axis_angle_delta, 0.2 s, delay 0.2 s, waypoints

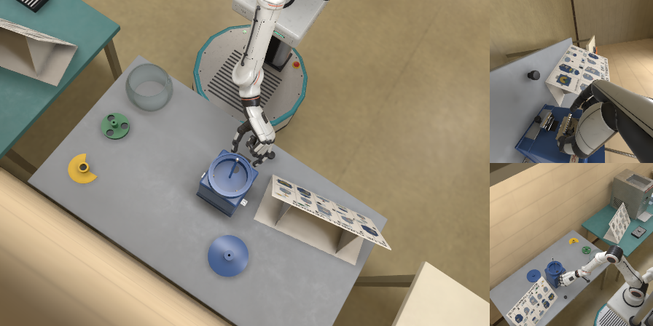R 633 254 885, 70 -1 -71, 1 100 0, 44, tips 22 21 177, 21 111 178, 9 63 94, -14 59 83, -31 58 75. Base. Camera 1108 319 2263, -31 -4 -95, -53 84 14

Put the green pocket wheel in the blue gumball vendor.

position: -2.1 0.0 0.4; rotation: -0.58 -0.79 -0.20 0.4; gripper: 3.7; thumb: -0.1 0.5 0.0; index: 0.0 -0.3 0.0; middle: -0.1 -0.1 1.1; ring: 0.0 -0.2 1.1; little: 0.1 -0.3 1.0
base: 0.0 0.0 0.0
